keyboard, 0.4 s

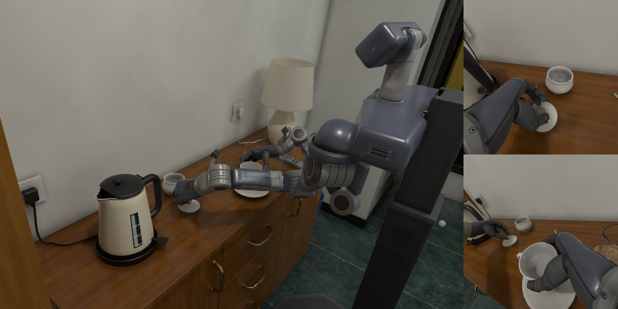R 123 639 1083, -39 65 -65, -86 1 52, 77, tips 15 2 125, 21 93 125, 4 93 126, -12 90 122, -28 91 109. L -100 679 951, 4 85 53, 100 0 -8, 24, tips 15 -27 125, 24 -66 125, 6 -66 125, -10 -41 64, -21 -39 59. Camera 1529, 4 47 88, 100 -8 0

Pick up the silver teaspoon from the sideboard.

R> x15 index 1 -2 0 L> d21 r11 w49 k3 e21 j5 x1 ring 0 2 1
